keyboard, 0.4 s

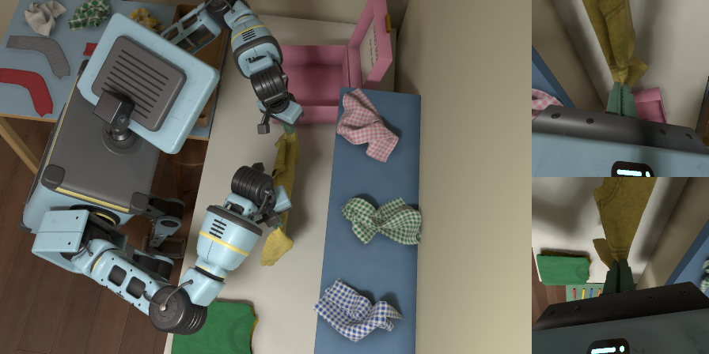R 16 1290 507, 26 97 -3, 91 -23 35, 3. L 53 1292 777, 27 96 -3, -77 23 59, 2. Base. Camera 2399, -1 90 44, 100 1 0

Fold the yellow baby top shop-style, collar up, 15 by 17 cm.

L> x2
